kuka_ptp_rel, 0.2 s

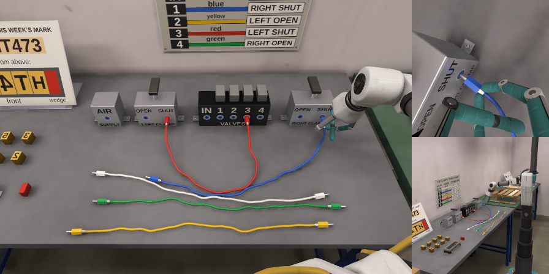R joints 37 70 -45 61 -98 54 -9, 591 -634 899, 40 -5 -92, -91 12 -40, 36, tips 0 53 154, 7 4 200, -10 4 200. Torso joints 468. Base. Camera 40 -193 1594, 62 -7 -78, -13 -99 -2

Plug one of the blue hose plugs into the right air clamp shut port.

PTP_REL {A1 0.72, A2 -0.49, A3 0.08, A4 -1.04, A5 -0.10, A6 0.51, A7 -0.73}
GRIP(21.0)
